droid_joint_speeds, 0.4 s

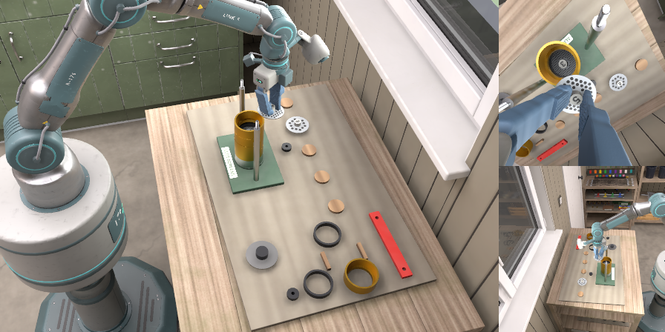R joints -17 32 89 0 58 61, 601 179 220, 1 1 -100, 69 73 1, 19. Torso joints 200. Base. Camera 492 -837 1182, 3 64 -77, 100 -4 0

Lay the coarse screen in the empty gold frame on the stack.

[-0.04, -0.23, 0.43, -0.02, -0.16, 0.05, 0.90, 0.000, 0.000, 0.000, 0.000]
